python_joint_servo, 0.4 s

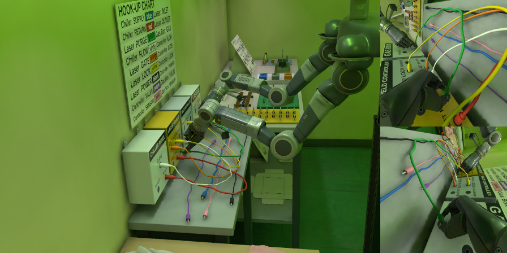R joints 21 50 12 46 41 -86 -132, 651 -316 85, 61 1 -79, -1 100 0, 0, tips 17 39 122, 16 62 125, 6 45 62, -10 43 55, -22 42 50. L joints -2 41 -16 64 29 -66 -95, 650 46 86, 65 16 -74, 4 97 24, 0, tips 19 -39 123, 16 -62 125, 7 -45 63, -10 -43 56, -22 -42 51. Torso joints 648. Base. Camera 266 1499 730, 23 -91 -34, -97 -21 -8
right.servo_j([0.358, 0.872, 0.216, 0.797, 0.709, -1.507, -2.311])
right.gripper.move(0.000)
right.move_thumb(0.017, 0.039, 0.122)
right.move_index(0.016, 0.062, 0.125)
right.move_middle(0.006, 0.045, 0.062)
right.move_ring(-0.010, 0.043, 0.055)
right.move_little(-0.022, 0.042, 0.050)
left.servo_j([-0.042, 0.723, -0.275, 1.122, 0.507, -1.156, -1.655])
left.gripper.move(0.000)
left.move_thumb(0.019, -0.039, 0.123)
left.move_index(0.016, -0.062, 0.125)
left.move_middle(0.007, -0.045, 0.063)
left.move_ring(-0.010, -0.043, 0.056)
left.move_little(-0.022, -0.042, 0.051)
torso.move(0.648)
base.move(0.000, 0.000, 0.000)

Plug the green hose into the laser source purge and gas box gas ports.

right.servo_j([0.361, 0.942, 0.213, 0.663, 0.707, -1.436, -2.349])
right.move_thumb(0.021, 0.077, 0.099)
right.move_index(0.025, 0.018, 0.098)
right.move_middle(0.006, 0.045, 0.063)
right.move_ring(-0.010, 0.044, 0.055)
right.move_little(-0.021, 0.042, 0.051)
left.servo_j([-0.044, 0.779, -0.265, 1.013, 0.528, -1.103, -1.695])
left.move_thumb(0.022, -0.079, 0.098)
left.move_index(0.026, -0.015, 0.096)
left.move_little(-0.021, -0.042, 0.051)
